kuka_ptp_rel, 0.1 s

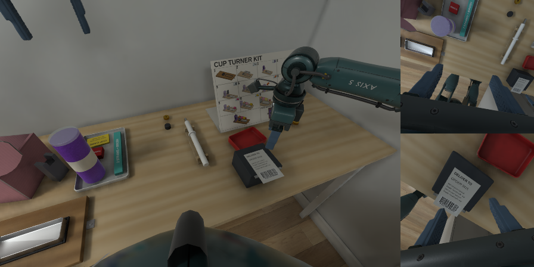R joints 91 51 -90 103 -89 91 -13, 458 -232 178, -1 0 -100, 91 -42 -1, 72. L joints 135 37 -106 77 122 -109 -117, 463 230 459, 0 0 -100, 38 -93 0, 80. Torso joints 385. Base. Head -3 44. Camera 112 -4 536, 71 -3 -70, -5 -100 0

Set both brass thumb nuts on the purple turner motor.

R: PTP_REL {A1 0.00, A2 0.11, A3 0.01, A4 0.10, A5 0.00, A6 -0.02, A7 -0.01}
L: PTP_REL {A1 0.06, A2 -0.03, A3 0.02, A4 0.08, A5 0.04, A6 -0.01, A7 0.11}
SET_base({forward 4.5, left -13.5, turn_left -0.07})
